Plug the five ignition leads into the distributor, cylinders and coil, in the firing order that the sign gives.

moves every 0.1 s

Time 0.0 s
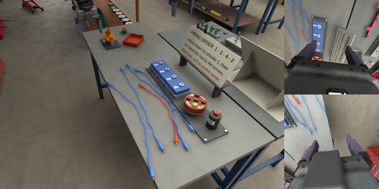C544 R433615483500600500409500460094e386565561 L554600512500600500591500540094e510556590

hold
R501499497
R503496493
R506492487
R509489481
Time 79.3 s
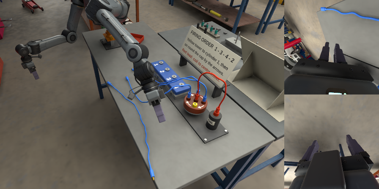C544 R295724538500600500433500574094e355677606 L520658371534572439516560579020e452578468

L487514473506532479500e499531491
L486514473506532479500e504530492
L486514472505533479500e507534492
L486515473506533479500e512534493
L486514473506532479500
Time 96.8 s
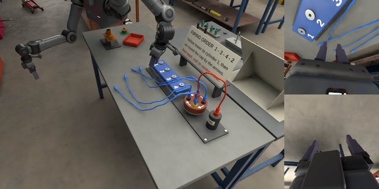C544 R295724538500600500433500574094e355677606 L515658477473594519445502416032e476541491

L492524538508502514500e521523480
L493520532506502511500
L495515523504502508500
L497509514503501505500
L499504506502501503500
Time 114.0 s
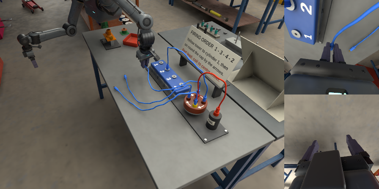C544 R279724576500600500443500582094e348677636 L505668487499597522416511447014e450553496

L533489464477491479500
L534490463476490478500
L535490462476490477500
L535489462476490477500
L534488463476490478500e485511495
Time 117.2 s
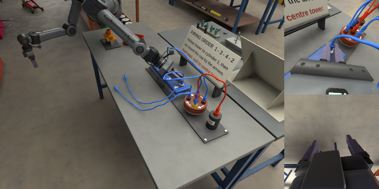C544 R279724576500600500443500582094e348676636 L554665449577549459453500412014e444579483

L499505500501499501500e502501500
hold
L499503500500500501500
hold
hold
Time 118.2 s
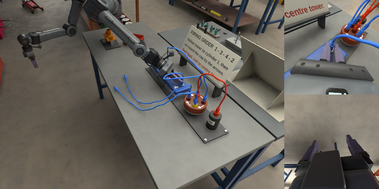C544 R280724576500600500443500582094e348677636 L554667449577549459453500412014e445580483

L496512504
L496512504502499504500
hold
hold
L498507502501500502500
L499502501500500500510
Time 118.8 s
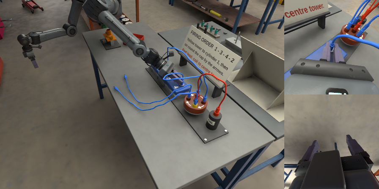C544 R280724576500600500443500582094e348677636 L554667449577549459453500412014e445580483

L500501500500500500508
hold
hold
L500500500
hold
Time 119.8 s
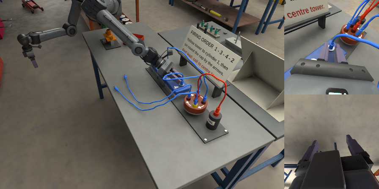C544 R279724576500600500443500582094e348677636 L552666450577549459453500412022e443579483

L481487509502501501510
L473487512506503504500
L465489515510505508500e478469517
L458491517516508512500e482462522
L452495519521510515500e486460525
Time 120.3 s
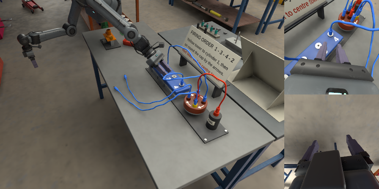C544 R279724576500600500443500582094e348677636 L533659458565567464444510418032e432565491

L448498520524512518500
L446501521526514520500
L446504522527515521500
L447507522527514521500
L449511521527514521500
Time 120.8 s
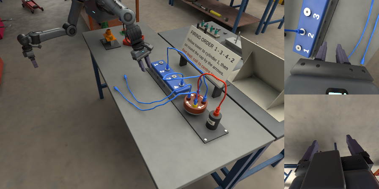C544 R279724576500600500443500582094e348676636 L504661470528596493420519444032e429550502

L451515521528514521500e515497498
L452516522528515521500e519502493
L454515521527514520500
L460514519524512518500
L466511517521511516500
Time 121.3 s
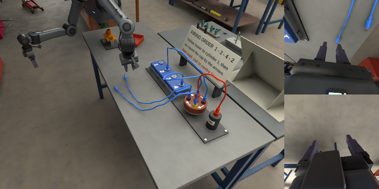C544 R279724576500600500443500582094e348677636 L479669481496593538404507474032e437552498

L476508512515508512500
L485505507509505507500
L493502504505502504500
L498501501
hold
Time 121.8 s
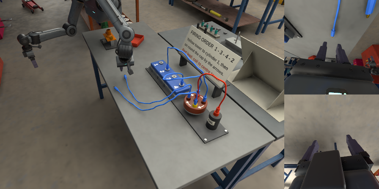C544 R279724576500600500443500582094e348677636 L474671484490586550402500481032e441555495

hold
L500504500500499500495
L500509501501499500500
L500516501501498500500
L500521500502498500500
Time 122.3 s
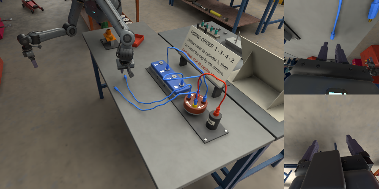C544 R279724576500600500443500582094e348677636 L474676484489586551402500479027e443558493

L500523500502498500500
L500523500501498500500
L500519501
L500513500
L500508500
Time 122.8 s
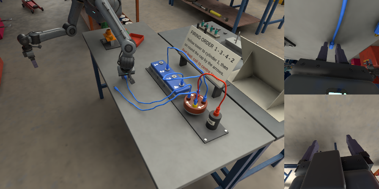C544 R279724576500600500443500582094e348677636 L474686485488585552403500477027e446566488

L500505500
hold
hold
L500500500500500500473
hold
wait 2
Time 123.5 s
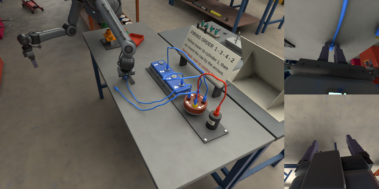C544 R279724576500600500443500582094e348677636 L474687485488585552403500477016e446567488

hold
hold
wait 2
L500495499499499500500
L501489499498499499500
L501481499497498497500
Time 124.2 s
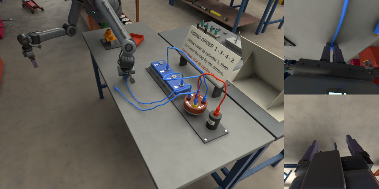C544 R279724576500600500443500582094e348677636 L474685484488586550403501476014e446565489

L502474499496497495500
L506471496492495493500e484473519
L513472494489493490500e482473521
L522477490485491486500e479479520
L530483487482489483500e478485517
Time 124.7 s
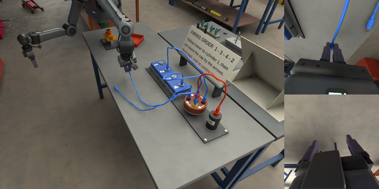C544 R279724576500600500443500582094e348677636 L480670481499595532408511463014e436552499

L537488485479488481500
L541490483477487479500
L543489482476487478500
L543489482476487478500
L543488483476486479500
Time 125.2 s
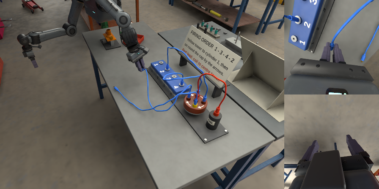C544 R279724576500600500443500582094e348677636 L502664472533594494427521435014e425551503

L543488484477486479500e486515494
L543489485477487479500
R500500500 L542490486478488480500
L540494486480489483500
L538497487483490485500
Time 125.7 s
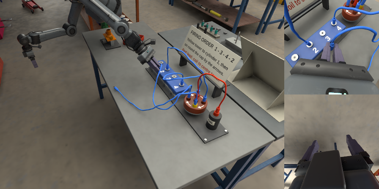C544 R279724576500600500443500582094e348677636 L525658464568567471453510412014e419564496

L534500489486491487500
L528502491489493490500e508528484
L519503494493496493500
L512502497496498496500
L506501499498499498500
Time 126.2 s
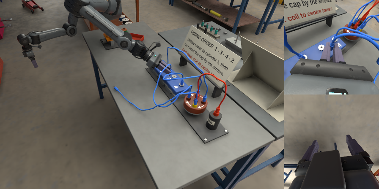C544 R279724576500600500443500582094e348676636 L539658459581549469464501407014e422578489

hold
hold
hold
L502502502
L505503505
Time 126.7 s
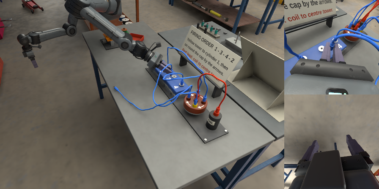C544 R279724576500600500443500582094e348677636 L540659460582548469464501407014e423579488

L508505510
L511507512
L511508512499500501500
L510509511
L507509508
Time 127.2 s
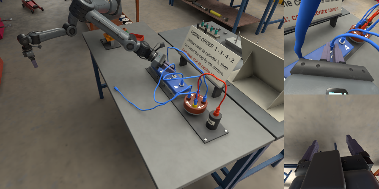C544 R279724576500600500443500582094e348676636 L546663466581549468464500407014e428582485

L503508505
L500507501
L500506500
L499506500
L499505500
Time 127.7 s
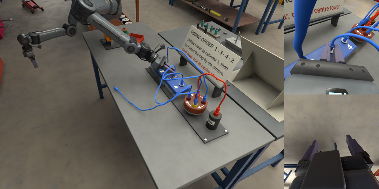C544 R280724576500600500443500582094e348676636 L546666467582548468464500407014e429585484

L499504500500500502500
hold
hold
hold
L498506500
L497510501501500502500
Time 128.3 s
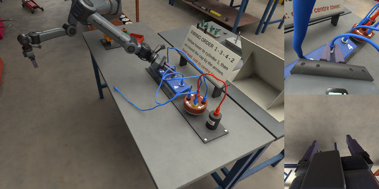C544 R280724576500600500443500582094e348676636 L546666467582548468464500407014e429585484

L496513502501500503500
L495514503501500504500
L495512503
hold
hold
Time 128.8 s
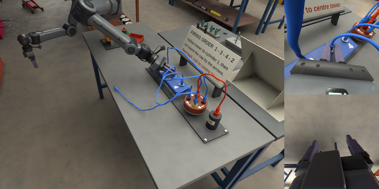C544 R280724576500600500443500582094e348676636 L546668467582548468464500407014e430586484

L497507501500499502500
L498503500500500501510
L499502500500500501508
hold
L499501500
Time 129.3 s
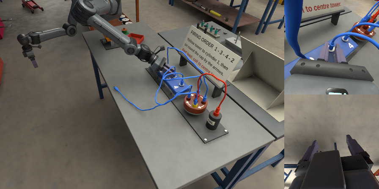C544 R279724576500600500443500582094e348677636 L546668467582549469464500407022e430586484

hold
hold
hold
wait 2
L497498501
L493495503e495492503
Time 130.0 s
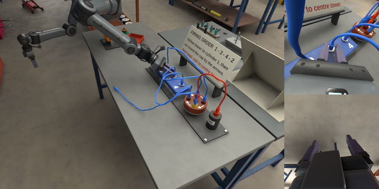C544 R279724576500600500443500582094e348677636 L546667467581549469464500407022e429585484

L487491504
L481487505501500501510
L473486504504502505500
L466488501507503509500
L459491495510504515500
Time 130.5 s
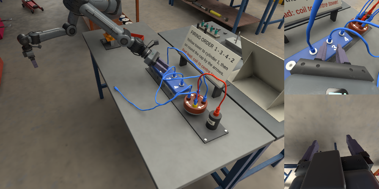C544 R279724576500600500443500582094e348676636 L533661469577557470462502408032e420573491

L453495491514506520500e499448529
L449498488517507523500e508451528
L447499487518508526500
L446502487519509527500
L446506488520509527500
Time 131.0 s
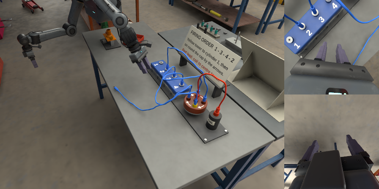C544 R279724576500600500443500582094e348677636 L504660463540590485446510416032e425550504

L447511489520508528500
L448514490520509528500
L450516491520509528500
L451516491520508528500
L456514492518508525500
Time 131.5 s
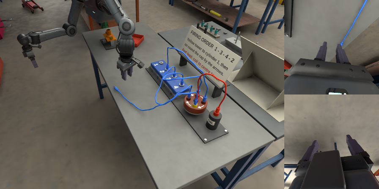C544 R279724576500600500443500582094e348677636 L476667458490597520429507430032e449550498

L463512494515506521500
L473509496511504516500
L483505497506503510500
L492502498503501505500
hold
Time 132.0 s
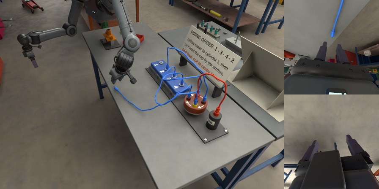C544 R279724576500600500443500582094e348677636 L463670456469587539422500437032e466560493

hold
hold
L500505501500500501495
L499510501501500501500
L499516502502500501500
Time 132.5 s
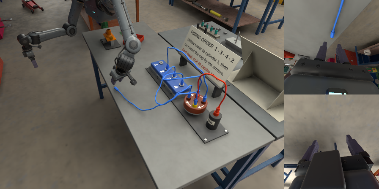C544 R279724576500600500443500582094e348677636 L463673456467586540422500437032e467562492

L499521502502500501500
L499524502502499501500
L499523501501499501500
L500519501
L500514500500500501500
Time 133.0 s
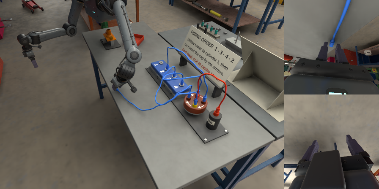C544 R279724576500600500443500582094e347677636 L462685457465584542423500436027e470571488

L500509500
L500505500
hold
hold
L500500500500500500473
hold
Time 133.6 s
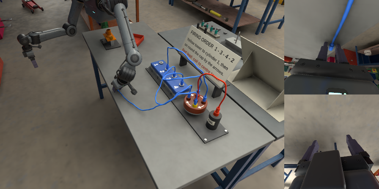C544 R279724576500600500443500582094e347677636 L462687457465584542423499436027e470573487

hold
hold
hold
hold
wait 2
L500495500500500499500
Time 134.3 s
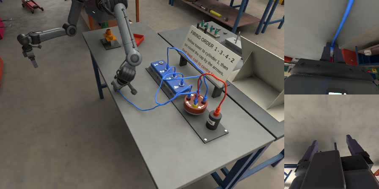C544 R279724576500600500443500582094e348677636 L462687457465584542423499436014e470573487

L501489500499499497500
L501481499498498496500
L502474500497497494500
L507472503496496490500
L514472506494494486500e470463518
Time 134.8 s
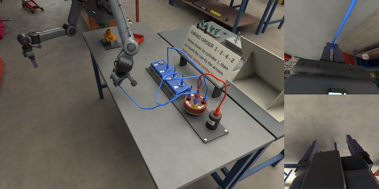C544 R279724576500600500443500582094e348677636 L464676457472589536426504433014e462561492

L522477511492492482500
L530483516490491477500
L537488520488489474500
L542490522487488472500
L544490524487488471500
